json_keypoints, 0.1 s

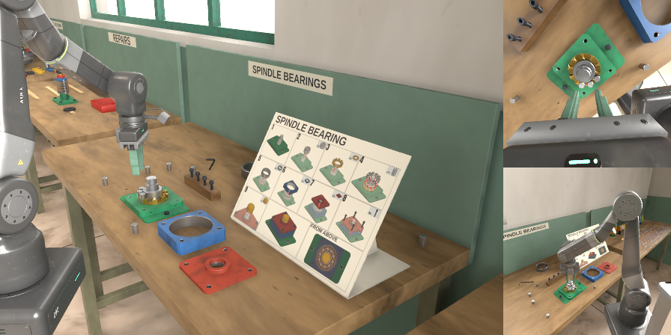R 276 317 112, 0 0 -100, -5 -100 0, 30. Base. Camera 587 -873 576, 0 93 -37, 100 -1 -2
{"arm": {"points": [275.8, 316.6, 231.7, 277.2, 341.3, 111.7, 274.7, 291.7, 111.7]}, "base": [0.0, 0.0, 0.000]}

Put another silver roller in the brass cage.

{"arm": {"points": [279.4, 287.2, 243.4, 277.4, 311.8, 123.4, 281.8, 262.3, 123.4]}}
